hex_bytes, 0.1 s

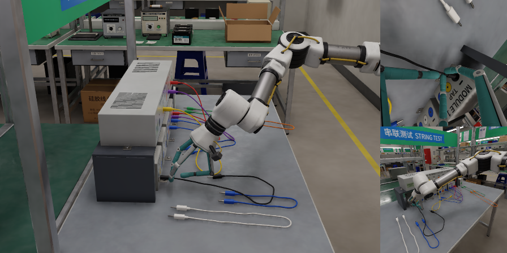R -53 647 1097, -57 82 3, -82 -58 4, 8, tips 0 -16 168, 8 3 196, -7 2 196. Base. Camera 1460, 0 40 92, 100 0 0

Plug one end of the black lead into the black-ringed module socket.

801833813800800800FFF800800800800800800800800800800800800
